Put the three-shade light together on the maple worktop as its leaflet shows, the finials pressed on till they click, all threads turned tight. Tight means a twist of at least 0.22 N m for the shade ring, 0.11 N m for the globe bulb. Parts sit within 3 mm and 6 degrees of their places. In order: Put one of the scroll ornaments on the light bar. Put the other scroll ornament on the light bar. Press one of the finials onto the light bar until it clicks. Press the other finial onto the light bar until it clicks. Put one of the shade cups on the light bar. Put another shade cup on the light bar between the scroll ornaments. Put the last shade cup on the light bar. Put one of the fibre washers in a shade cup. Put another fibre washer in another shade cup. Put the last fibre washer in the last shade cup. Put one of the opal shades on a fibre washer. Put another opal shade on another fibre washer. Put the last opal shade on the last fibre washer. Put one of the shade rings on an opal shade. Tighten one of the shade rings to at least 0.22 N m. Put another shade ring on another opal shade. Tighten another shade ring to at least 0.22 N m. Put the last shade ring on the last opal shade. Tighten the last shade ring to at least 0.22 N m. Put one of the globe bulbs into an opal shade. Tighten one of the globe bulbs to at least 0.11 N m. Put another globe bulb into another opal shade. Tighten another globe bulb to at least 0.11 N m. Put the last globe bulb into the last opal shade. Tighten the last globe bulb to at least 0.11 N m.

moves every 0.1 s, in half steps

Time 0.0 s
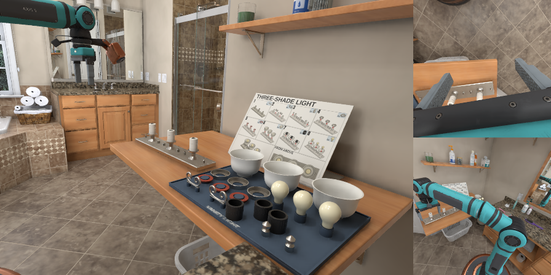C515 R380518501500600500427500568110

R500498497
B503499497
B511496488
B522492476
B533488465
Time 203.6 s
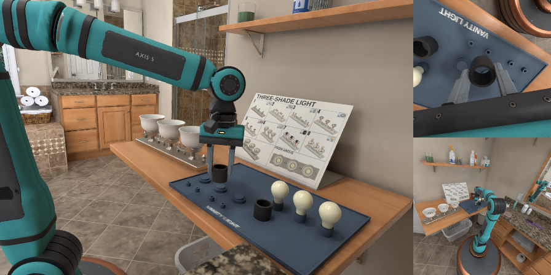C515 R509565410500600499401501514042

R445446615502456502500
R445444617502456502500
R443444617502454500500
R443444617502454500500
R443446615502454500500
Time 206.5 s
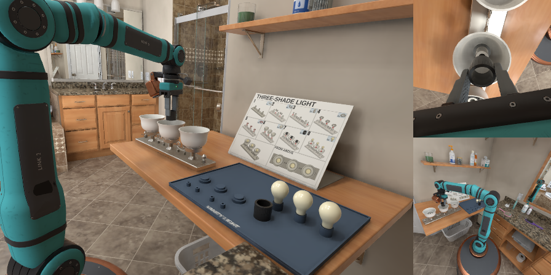C515 R464547509499600500461500408042

hold
hold
R499512498
R499528498
R499542498
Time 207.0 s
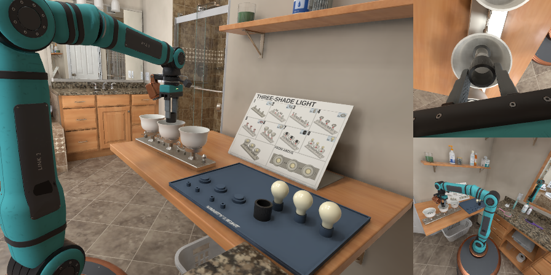C515 R464550509499600500461499408042

R499544498
R498540496
R498534496
R498526496
R499518498
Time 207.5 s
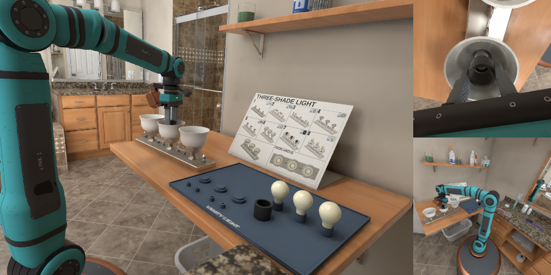C515 R464558508499600500461500408042

R499508498
R499502498
hold
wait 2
R499508498
R499520498
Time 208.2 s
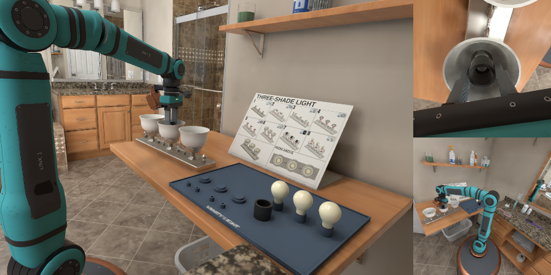C515 R464560509499600500461500408042

R499530498
R498530496
R498522496
R498514496502506499500
R499508498501538497500
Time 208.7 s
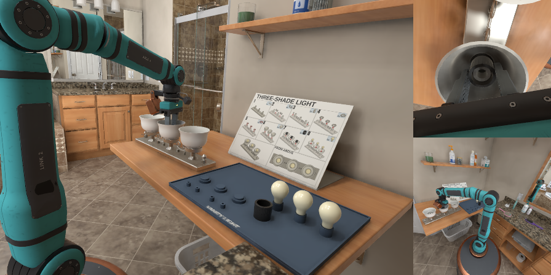C515 R464566509499600500461500408042

R498502496499578498500
R498502496500612500500
R498502497500630500500
R499502496500636500500
R498502496500640500500
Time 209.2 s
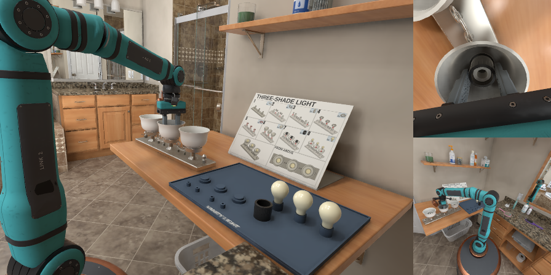C515 R464566509500600500412500452042

R499502497500640500500
R498502498500640500500
R498502498500640500500
R500502498500640500500
R498502496500640500500
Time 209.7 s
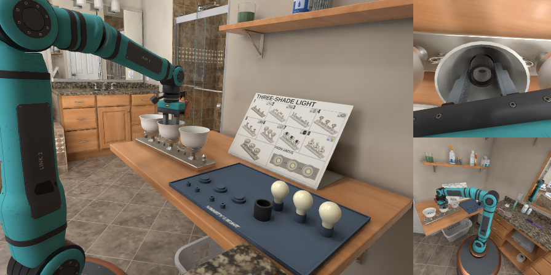C515 R464566509500600500420500560042

R499502498500640500500
R500502497500640500500
R499502497500640500500
R499502498500640500500
R498502498500640500500
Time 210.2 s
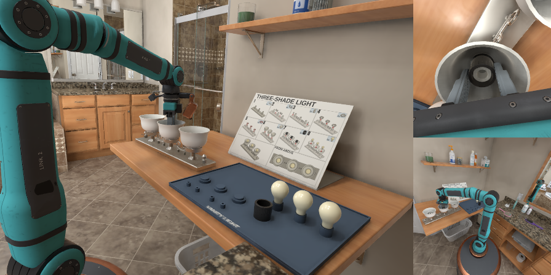C515 R464566509500600500513500599042

R500502498500640500500
R499502498501640502500
R501502497500640500500
R500502497500640500500
R499502497500640500500
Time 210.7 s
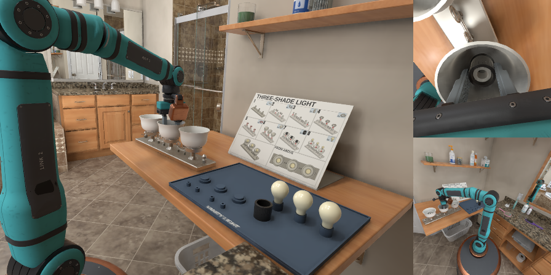C515 R464566509500600500592500539042

R499502497500632500500
R499502496500594500500
hold
R499502496
hold
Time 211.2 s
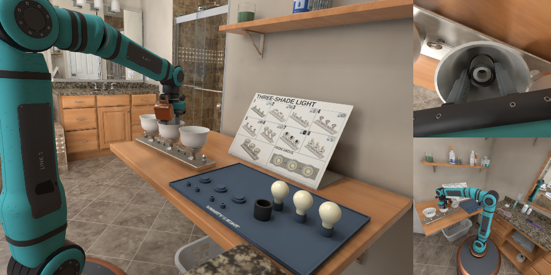C515 R464566509500600500598500478042

hold
R499502496500466500510
R499502496500430500508
R499502496500392500500
R498498498500374500500
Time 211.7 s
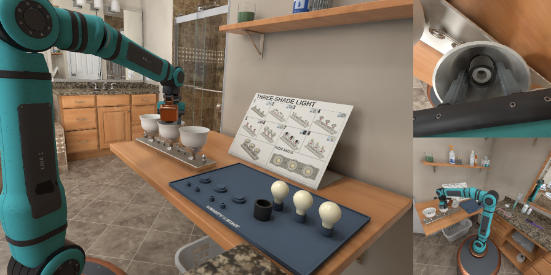C515 R464567509500600500599500512050

R498496498500366500500
R499496497500364500500
R499496497500362500500
R499498499500362500500
R499498498500360500500
